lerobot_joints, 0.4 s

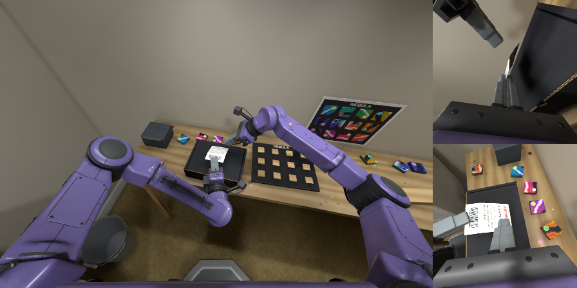R joints 61 37 117 88 67 75 -55, 584 -53 149, 16 62 -76, 97 -25 0, 0. L joints 86 7 53 109 -46 132 -11, 503 8 124, 99 9 -14, -14 -1 -99, 0. Torso joints 768. Base. Head 0 50. Camera 127 0 679, 64 0 -77, 0 -100 0
{"right_j1.pos": 61.2, "right_j2.pos": 36.5, "right_j3.pos": 117.3, "right_j4.pos": 88.3, "right_j5.pos": 67.3, "right_j6.pos": 74.8, "right_j7.pos": -55.2, "right_grip.pos": 0, "left_j1.pos": 86.1, "left_j2.pos": 7.2, "left_j3.pos": 53.2, "left_j4.pos": 108.9, "left_j5.pos": -46.4, "left_j6.pos": 132.2, "left_j7.pos": -10.6, "left_grip.pos": 0, "t1.pos": 767.7, "forward.pos": 0.0, "left.pos": 0.0, "turn_left.pos": 0.0, "pan.pos": -0.1, "tilt.pos": 50.0}

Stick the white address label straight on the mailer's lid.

{"right_j1.pos": 61.1, "right_j2.pos": 36.4, "right_j3.pos": 117.2, "right_j4.pos": 88.2, "right_j5.pos": 67.2, "right_j6.pos": 74.7, "right_j7.pos": -55.1, "right_grip.pos": 0, "left_j1.pos": 83.0, "left_j2.pos": 5.9, "left_j3.pos": 51.4, "left_j4.pos": 105.3, "left_j5.pos": -47.4, "left_j6.pos": 130.8, "left_j7.pos": -8.2, "left_grip.pos": 0, "t1.pos": 767.7, "forward.pos": 0.0, "left.pos": 0.0, "turn_left.pos": 0.0, "pan.pos": -0.1, "tilt.pos": 50.0}
